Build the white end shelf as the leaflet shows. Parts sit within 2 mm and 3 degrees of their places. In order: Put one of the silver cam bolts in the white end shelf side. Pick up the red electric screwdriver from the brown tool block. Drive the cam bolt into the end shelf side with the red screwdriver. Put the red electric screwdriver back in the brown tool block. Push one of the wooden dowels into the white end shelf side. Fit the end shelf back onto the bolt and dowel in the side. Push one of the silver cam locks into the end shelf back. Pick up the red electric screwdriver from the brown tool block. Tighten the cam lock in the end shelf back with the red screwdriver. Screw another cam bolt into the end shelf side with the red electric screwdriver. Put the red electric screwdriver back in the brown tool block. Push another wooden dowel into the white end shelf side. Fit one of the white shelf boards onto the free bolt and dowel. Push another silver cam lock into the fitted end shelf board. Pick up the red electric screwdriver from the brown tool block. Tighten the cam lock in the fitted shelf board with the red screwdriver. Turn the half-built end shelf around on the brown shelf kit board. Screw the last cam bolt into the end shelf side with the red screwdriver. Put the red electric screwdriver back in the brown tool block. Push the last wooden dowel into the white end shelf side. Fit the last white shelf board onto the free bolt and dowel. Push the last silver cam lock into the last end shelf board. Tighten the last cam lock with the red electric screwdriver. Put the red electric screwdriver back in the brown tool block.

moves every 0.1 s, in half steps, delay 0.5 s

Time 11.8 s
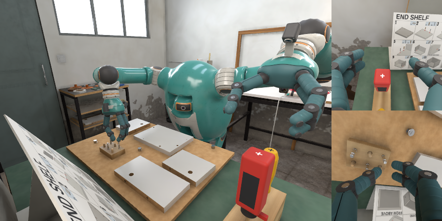C519 R451576398508597476593484466017t500482646i512516646m488516646e418528481 L540524314438550439429499571080t500549645i512452647m488452647e627516399

hold
Rt500506500i500495500m500495500
hold
Rt500506500i500495500m500495500
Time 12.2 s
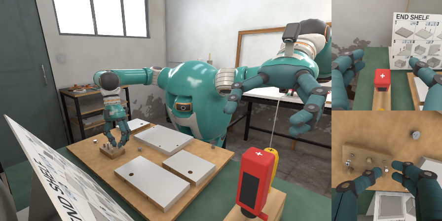C519 R451579398508597476593484466017t500482646i512516646m488516646e418530481 L540524314438550439429499571080t500549645i512452647m488452647e627516399

Rt500506500i500495500m500495500
Rt500506500i500495500m500495500
Rt500505500i500495500m500495500
Rt500501500i500499500m500495500
Rt500503498i500497498m500499499
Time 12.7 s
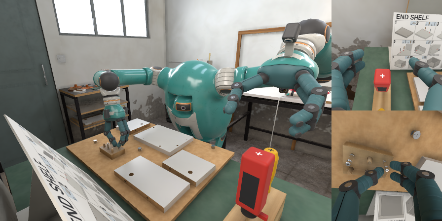C519 R451579398508597476593484466006t500489646i512512647m488512647e418530481 L540524314438550439429499571080t500549645i512452647m488452647e627516399

R500502500t500506496i500495497m500498498
Rt500506497i500495498
Ri500494498
Rm500499500
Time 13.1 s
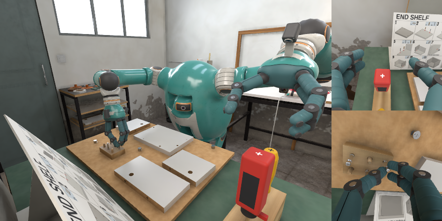C519 R451579398508597476593484466000t500492646i512509647m488506647e418530481 L540524314438550439429499571080t500549645i512452647m488452647e627516399

hold
R500490500
R500472500
R506460508500502500500
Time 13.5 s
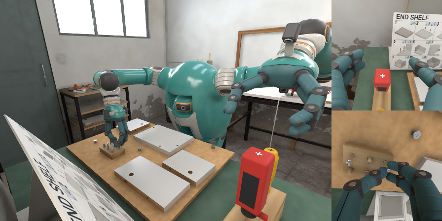C519 R451579398508597476593484466000t500494645i512509647m488505645e418530481 L540524314438550439429499571080t500549645i512452647m488452647e627516399

R519456519500506500500
R538464540500510500500e493470514
R557476561500512500500e487472523
R568492574500514500500e487480523
